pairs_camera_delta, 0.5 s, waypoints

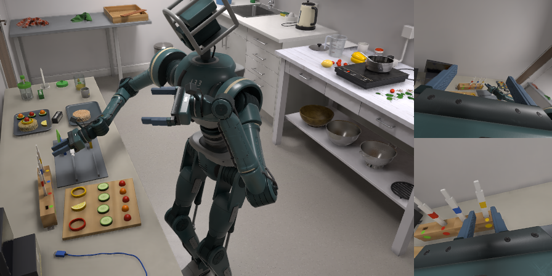R -639 55 1571, -86 48 -15, -39 -47 79, 34. L -161 -94 1076, -99 -2 17, 13 -76 64, 110. Base. Camera 1804, 0 -86 -51

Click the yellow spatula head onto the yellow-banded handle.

R: position x=+5 y=-4 z=+0 rotation rx=+0.0 ry=+0.1 rz=-0.2 | L: position x=+0 y=+0 z=+0 | base forward=+0 left=+0 turn_left=+0.0
